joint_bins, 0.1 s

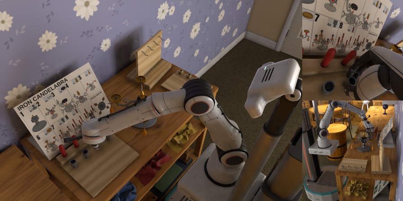R joints -42 24 97 -63 72 85, 585 297 55, 0 0 -100, 75 -66 0, 20, tips 21 46 177, 34 86 178, 9 87 178, -14 60 80, -31 59 72. Torso joints 381. Base. Camera -103 727 1154, 44 -53 -72, -76 -65 1

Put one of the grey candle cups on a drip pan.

128 126 127 128 131 124 9 128 128 128 128 128 128 128 128 128 128 128 128 128 128 128 128 128 128 128
